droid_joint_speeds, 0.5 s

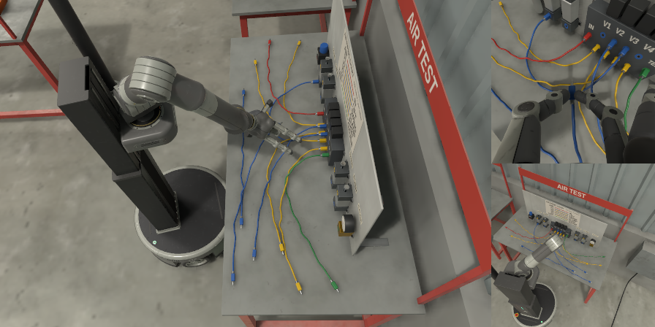R joints 66 39 43 136 -46 -15 84, 546 -77 143, 59 29 -76, 43 -90 -1, 6, tips 0 -18 175, 30 127 155, 0 12 177, -30 127 155. Torso joints 872. Base. Camera 342 -923 1368, 3 50 -87, 97 -21 -8

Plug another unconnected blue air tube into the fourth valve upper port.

[-0.69, -0.12, -0.54, -0.22, 1.01, -0.18, 0.02, 1.00, 0.000, 0.000, 0.000, 0.000, 0.000, 0.000, 0.000, 0.000, 0.000, 0.000, 0.000, 0.000, 0.000, 0.000, 0.000, 0.000]
